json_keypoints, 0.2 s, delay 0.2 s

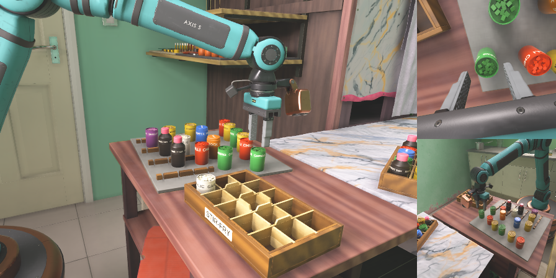R 818 -262 99, 0 0 -100, 5 100 0, 54. Camera 332 -891 347, 44 84 -31, 89 -46 2
{"arm": {"points": [817.5, -261.3, 218.8, 816.0, -298.4, 98.9, 820.0, -224.8, 98.7]}}

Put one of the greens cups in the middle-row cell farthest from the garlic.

{"arm": {"points": [818.6, -262.2, 198.0, 817.0, -298.4, 77.8, 819.7, -224.8, 78.2]}}
